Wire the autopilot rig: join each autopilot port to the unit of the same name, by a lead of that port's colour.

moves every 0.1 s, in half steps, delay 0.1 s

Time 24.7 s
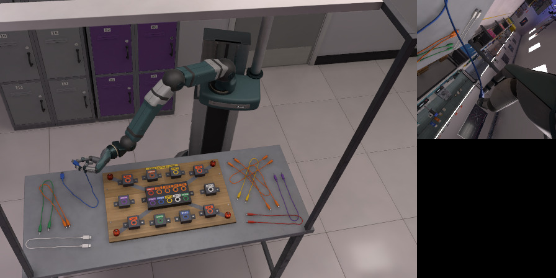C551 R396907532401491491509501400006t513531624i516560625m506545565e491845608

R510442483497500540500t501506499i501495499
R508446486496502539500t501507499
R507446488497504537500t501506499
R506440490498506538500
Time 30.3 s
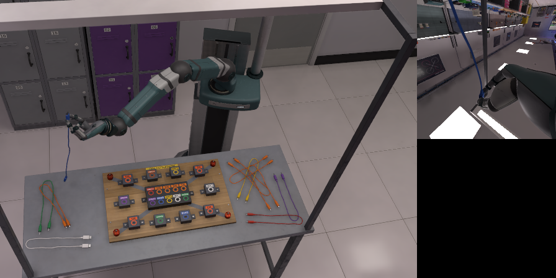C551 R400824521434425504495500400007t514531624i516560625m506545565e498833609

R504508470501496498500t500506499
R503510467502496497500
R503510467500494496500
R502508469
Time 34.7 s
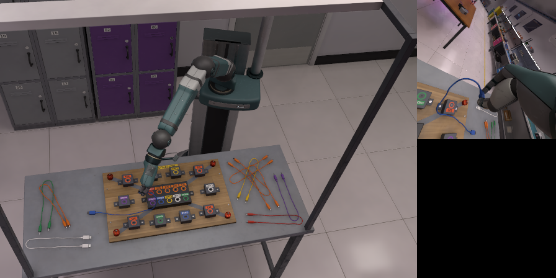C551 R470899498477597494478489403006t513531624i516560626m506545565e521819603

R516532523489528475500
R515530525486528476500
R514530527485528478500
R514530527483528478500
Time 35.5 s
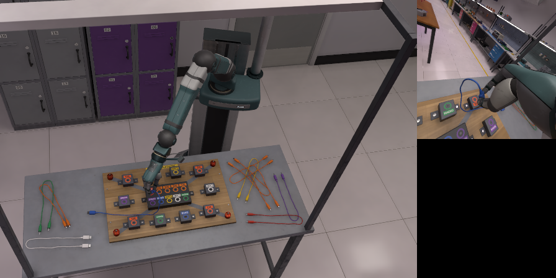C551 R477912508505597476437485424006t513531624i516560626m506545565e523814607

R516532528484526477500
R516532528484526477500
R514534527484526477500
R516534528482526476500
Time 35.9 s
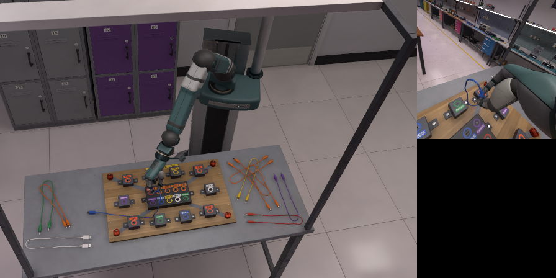C551 R481919513515591463422488439006t513531624i516560626m506545565e523813608

R516532528482526476500
R516532528484524477500
R515530525484522479500
R512524519489516484500
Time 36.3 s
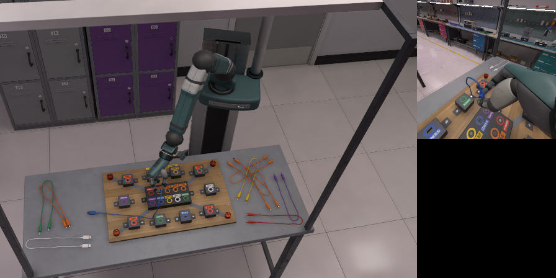C551 R485925518522582448411496456006t513531624i516560626m506545565e522814607

R507516511493512489500
R503508506
R501502503t499505499i501494498
R500500500500500500500
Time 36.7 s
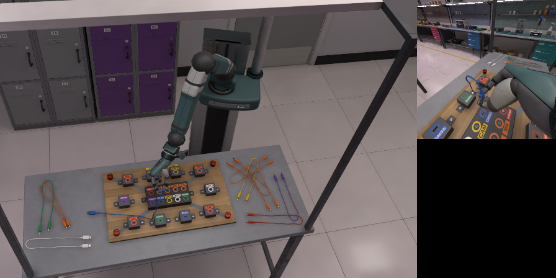C551 R486928520524578442408501462006t513531624i516560626m506545565e522815606

hold
hold
R488474497500502500500
R477450496500504500500t502506499i501496499
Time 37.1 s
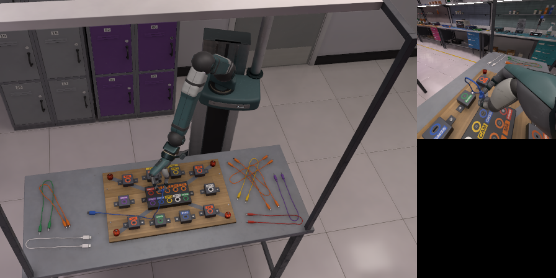C551 R486928520524578443407501462006t512531624i516559625m506545565e521815606

R471438494500504500500
R474444494500504500500
R481466496
hold
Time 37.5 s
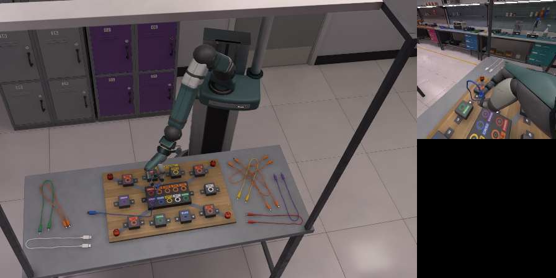C551 R481916519523578442406501465006t512531624i516559625m506545565e522810611

R498498499
hold
R502502501
R505512503496502500500
R510528503492504498500
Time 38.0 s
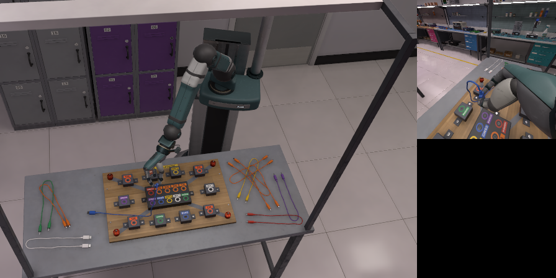C551 R480916519523578442406501465006t512531624i516559625m506545565e523810612

R518554506484506495500
R525574508480508495500
R523582509480506495500t502506498i500495498
R515580506484506495500
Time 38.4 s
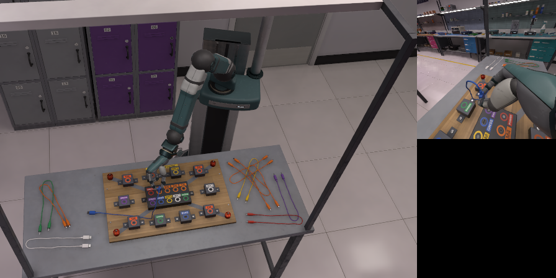C551 R483926520522571433405500468006t512531624i516559625m506545565e521816607

R506570501490504497500
R498558499t502505499
R495540497
R494526499
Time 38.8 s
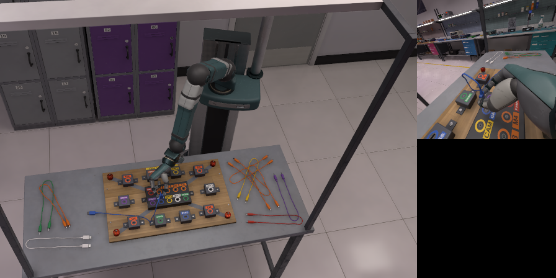C551 R485940520522565427404500471006t513531624i516560625m506545565e517827599

hold
R499504502
R500500500
hold
hold
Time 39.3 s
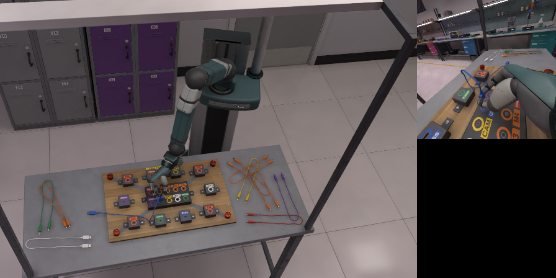C551 R485944520521565427404500471006t514531624i516559625m506545565e516830597

hold
R505506499499496506500t501508498i501494498
R508512498498494511500m500500499
R509514496498494511500i501493498m500500498
R506512497498496508500t501508498
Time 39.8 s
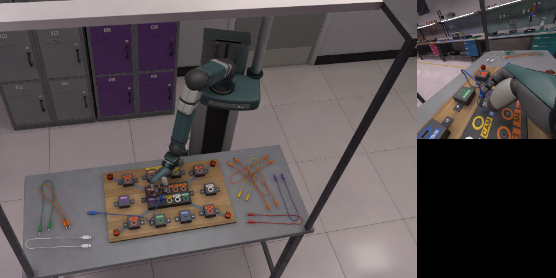C551 R485945519521566428405496469006t513531624i516559625m506545565e516832596

R504510498
R501508498
R500508500500500500500t501509498
Rt501511497i502491497
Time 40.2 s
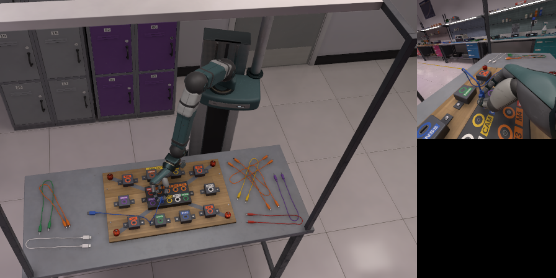C551 R486946519520565427406492467006t514531624i516559625m507545563e516834595

Rt501512496i502489496
Rt500514496i502487496
R500504500t500518494i502483494
R500500504504500498500t501523492i503478491
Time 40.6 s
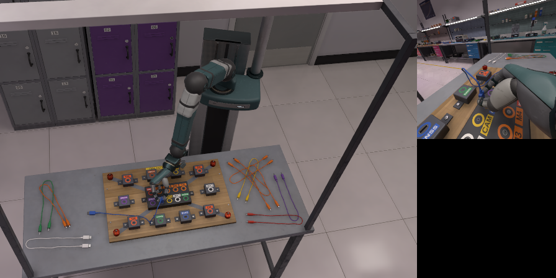C551 R486947519520565427406492467005t515532624i516559625m507545563e516834595

R498498508505502496500
R497494510505502496500t502523491i502477490
R497492512503502495500t505515495i496485494
R498496508502502497500t510507499i494492497m500501499
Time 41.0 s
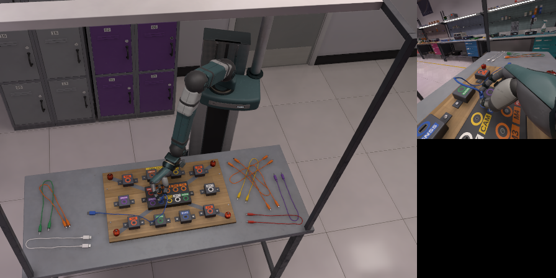C551 R486946520520567428405495468000t508535623i524556625m507545563e516832596

R499502502t512507499
R498506499t511510498i499491497
R500506500t505512497i500491497
hold
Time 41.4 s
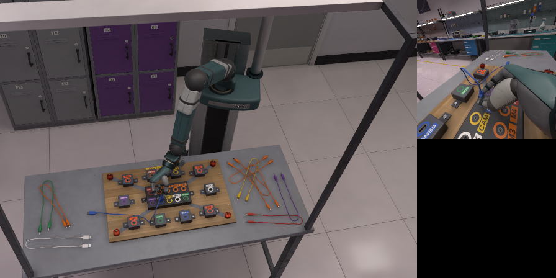C551 R486946521521567429405496469006t516531624i517559625m507546562e516832596

R500504500
R500504500t500511497
R500504500
Rt499513496i502487496
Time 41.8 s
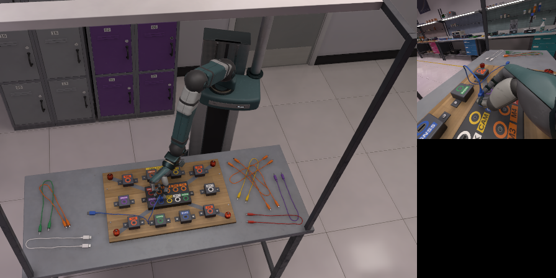C551 R485947521521567429405496469006t517532624i516559626m507546562e515832596

R500504500t499516494i503485494
Rt499518494i503482493
Rt500520493i504480492
Rt500522492i504478491
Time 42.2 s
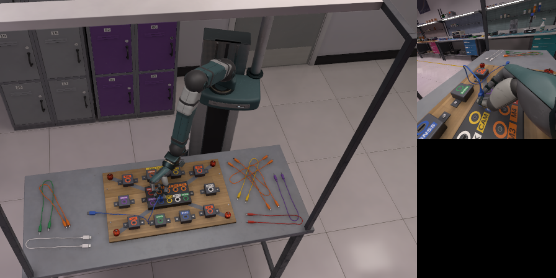C551 R485947521521567429405496469005t517532624i516559625m507546562e515833596

Rt500524491i504477490
R500502500
hold
R499502497
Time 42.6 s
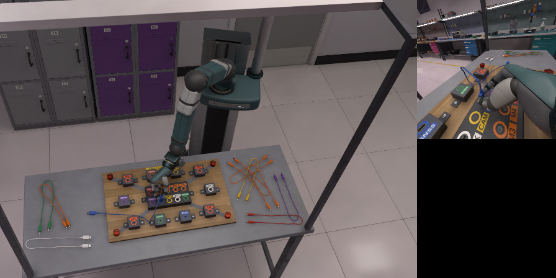C551 R485947521521567429405496469005t515533624i516559625m507546562e515832596

R498502496
R499502495
R502504497
R505502499
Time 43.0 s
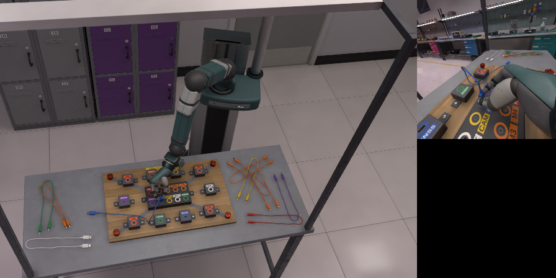C551 R485947521521567429405496469005t515532624i516559625m507546562e515833596

R507502504
R506504506
R503504506
R500504507
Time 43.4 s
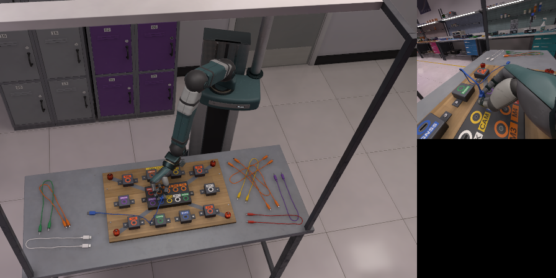C551 R486947521521567429405496469004t513533624i516559625m507546562e516832596

R499504506
R496504502
R495504501
R494502499
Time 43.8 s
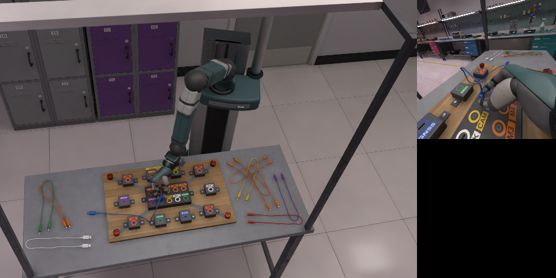C551 R486947522520567429405496469004t513533624i516559625m507546562e515832596

R494502494501500498500
R497502494
R500502493
R501502494
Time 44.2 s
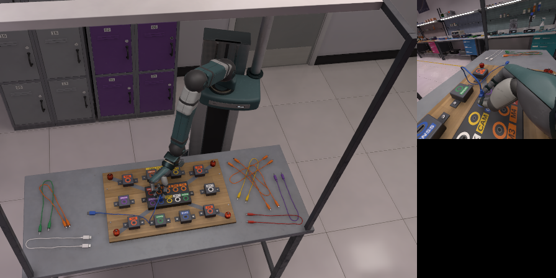C551 R485947521521567429405497469005t514532624i516559625m507546562e515832596

R503504495
R502504501
R501504505
hold
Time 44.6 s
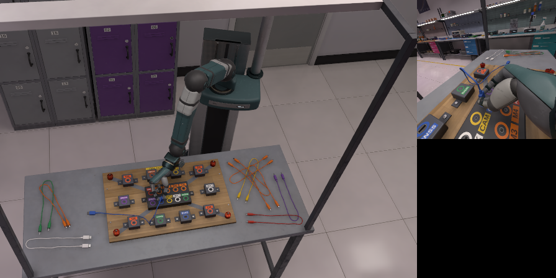C551 R486947521521567429405497469004t514533624i516559625m507546562e515833596

R501506503
hold
hold
hold
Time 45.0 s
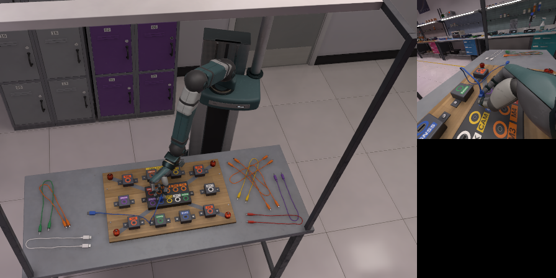C551 R485947521521567429405497469004t513533624i516559625m507546562e515833596

R502506501496502500500
R502506501490504497500
hold
hold
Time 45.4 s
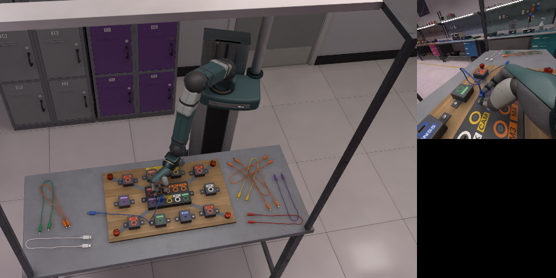C551 R485947521520564426404496471004t513533624i516559625m507546562e515834596

R501506503
hold
R498508499
R498508496
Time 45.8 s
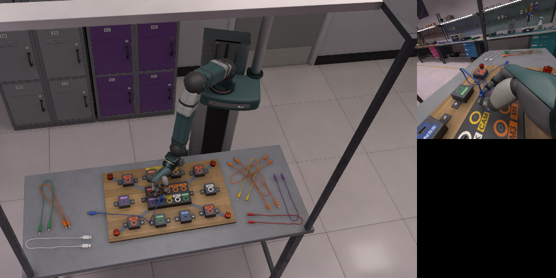C551 R485947522520563425404496471004t514533624i516559625m507546562e515834595

R500508496
R505508496
R504510500
R503510502
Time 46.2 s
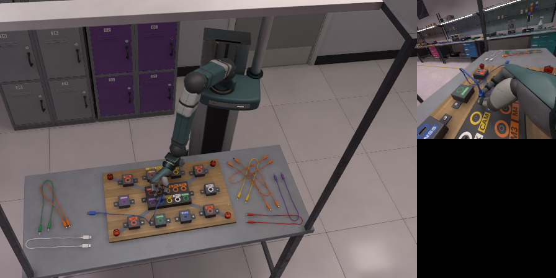C551 R486947521520563425404496471005t514532624i516558625m507546562e515834595

hold
R500512500
hold
hold
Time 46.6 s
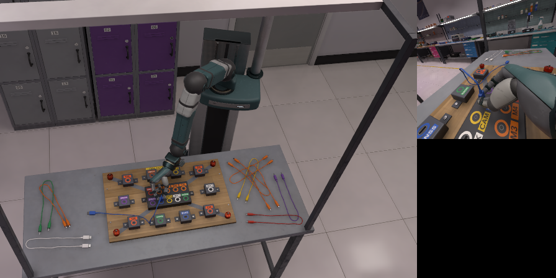C551 R486948521520563425404496471004t514533624i516559625m507546562e515835595

Rt501524491
hold
hold
R501510498511496502500
R499508497518492506500
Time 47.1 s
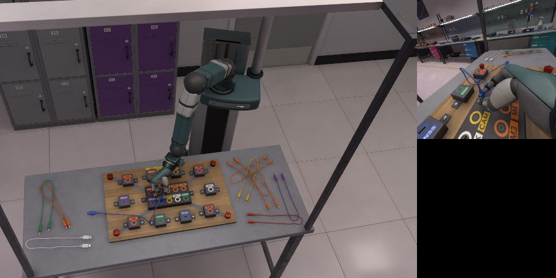C551 R485948521520563425404496471004t515533624i516558625m507546562e515835595

R498508496522490506500
R499508497520490505500
R501508498506498501500
R502512501490506497500
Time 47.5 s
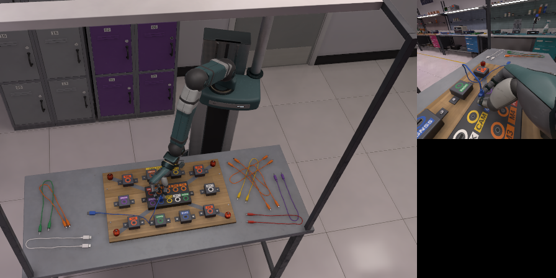C551 R485947521521573435406496465005t515532624i516558625m507546562e516831597

R502512501482510494500
R502514501481510493500t499524490
R502514501481508493500
R501514503481508493500
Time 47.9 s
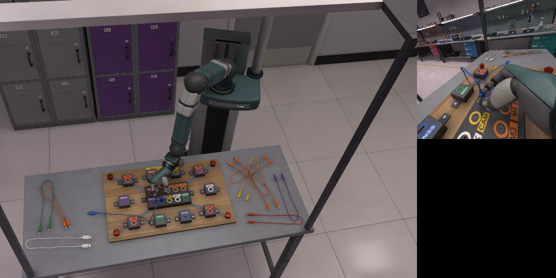C551 R485948521520563425404496471005t515532624i516558625m507546562e515834595

R501512503481508493500
R502512501481506493500
R502512501480506495500
R502514501478506494500
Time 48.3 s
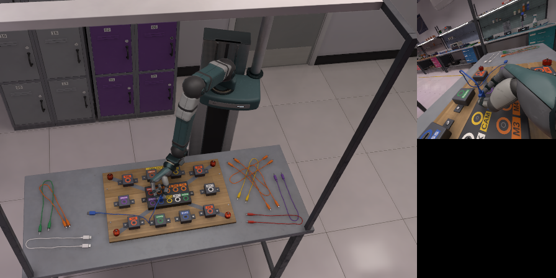C551 R485948521518551416403496477004t514532624i516558625m507546562e514839593

R500514500478506494500
R501512498481504496500
R499510497496500500500
R499506495512498503500
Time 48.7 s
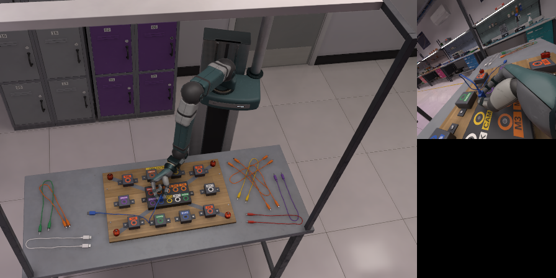C551 R486948522517538409402496480004t514533624i516558625m507546562e513846591

R499504495521496503500
R499504495523494504500
R499504495525494505500
R499504497522494506500
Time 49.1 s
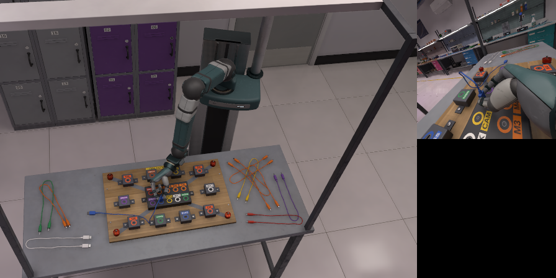C551 R485948521518550416403496477004t514532624i516558625m507546562e513841593

R499506497514496504500
hold
hold
R500508500t501525490i504477489
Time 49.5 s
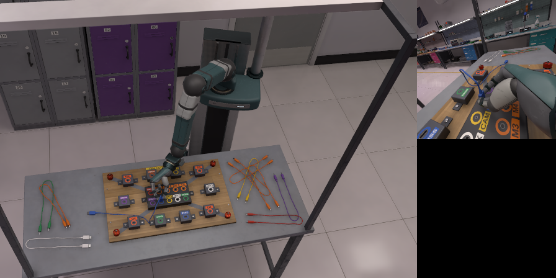C551 R485948521519557420403496474005t514532624i516558625m507546562e514837594

R501508503t501526490i504476489
R500510500
R499508497
R501508494
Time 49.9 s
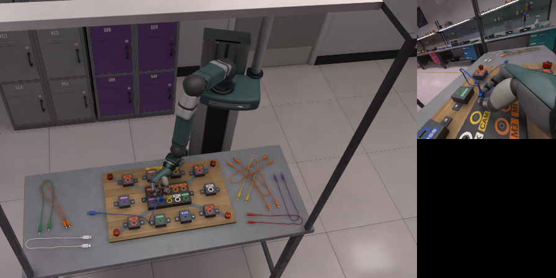C551 R485948522519557420403496474005t514532624i517558625m507546562e514837594

R504510493
R504510498
R503510502
hold
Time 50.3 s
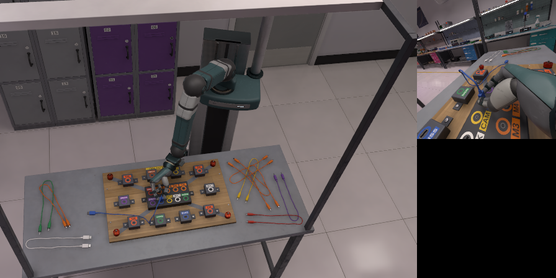C551 R486948521519557420404496474004t514532624i517558625m507546562e514837594

R500510500
hold
R501510498
hold
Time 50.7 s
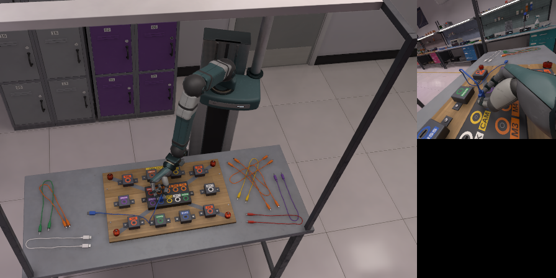C551 R486948522519557420403496474005t514532624i517558625m507546562e514838594

hold
Rt501529487i504473486
R500512496t501530487i504472486
hold
R500514496
hold
R501516498
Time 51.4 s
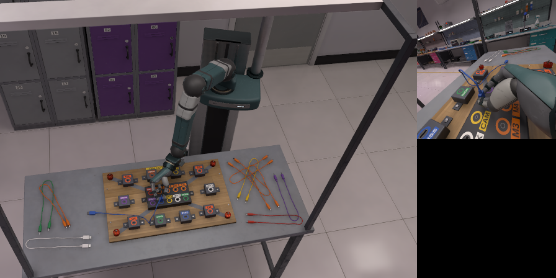C551 R485948521519557420403496474004t514532624i517558625m507546562e514838594

hold
R500514500
hold
R499514497
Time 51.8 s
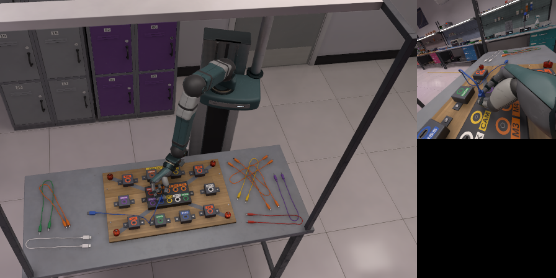C551 R486948521519557420403496474004t514532624i517558625m507546562e514838594

hold
hold
hold
R499516497
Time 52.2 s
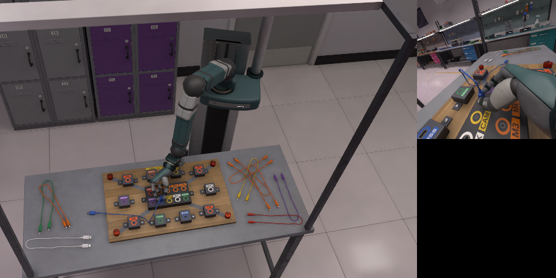C551 R485948521519557420403496474004t515532624i517558625m507546562e514838594

hold
R499518495
Rt504530487i504472485
R500520496
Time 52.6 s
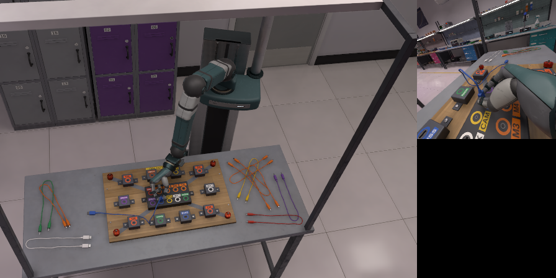C551 R485949521519557420403496474004t515532624i517558625m507546562e514838594

R501520498
R500518500
R499514502
R498512499
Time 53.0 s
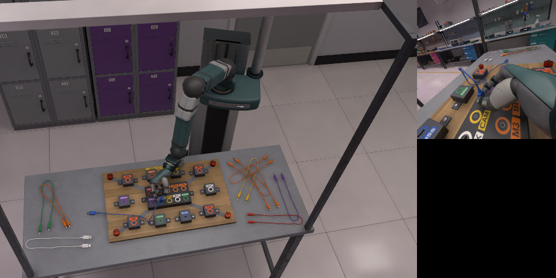C551 R485950521519557420403496474005t517532624i517558625m507546562e514839593

hold
R500512496
hold
hold
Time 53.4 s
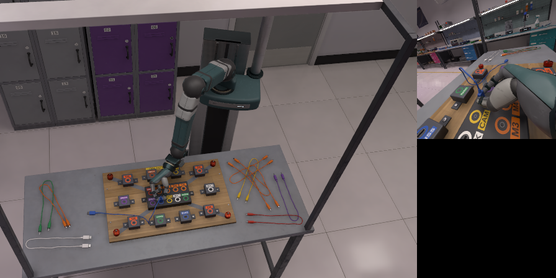C551 R485950521519557420403496474005t517532624i517558625m507546562e514839593

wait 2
R498514496
R499516495
R498516492
R496516491
R495516493
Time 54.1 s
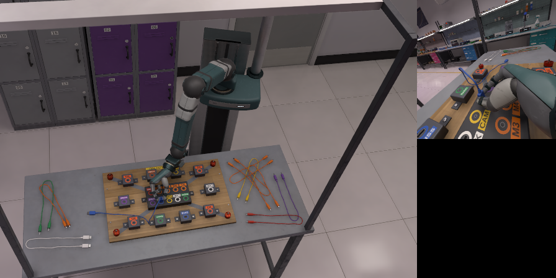C551 R485950521519557420404496474005t517531624i517557624m507546562e514839593

R496516495
R498516499
R500516500
R502516501
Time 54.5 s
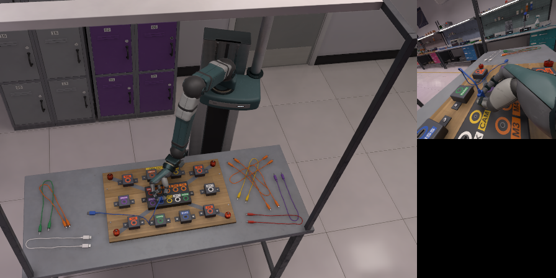C551 R485950521519557420403496474005t517531624i517557624m507546562e514839593

R503516499
R502516497
R500516496
R498516496
hold
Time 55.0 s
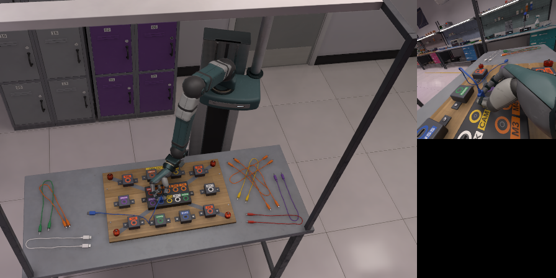C551 R485950521519557420403496474005t517531624i517557624m507546562e514839593

hold
R499516495
R497516494
R495516493
R494518490
hold
R494516490
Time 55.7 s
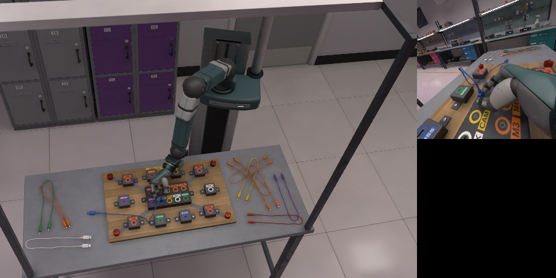C551 R485950521519557420403496474005t517531624i518556624m507546562e514840593

R495516493
R495516497
R498518499
R500518500
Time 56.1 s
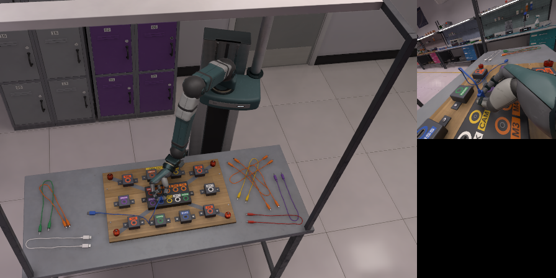C551 R485950521519557420403496474005t517531624i518556624m507546562e514839593

R501516498
R500516496
R499516495
R497516494
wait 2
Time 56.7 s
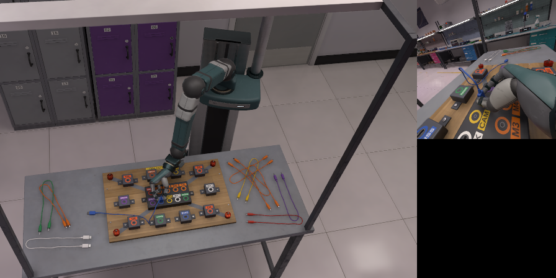C551 R485950521519557420403496474005t517531624i518556624m507546562e514840593

R497508494t500517495i501486495
R495502493t499500500i500499500
R495502493t500498500i500502500
Rt501496500i501504500
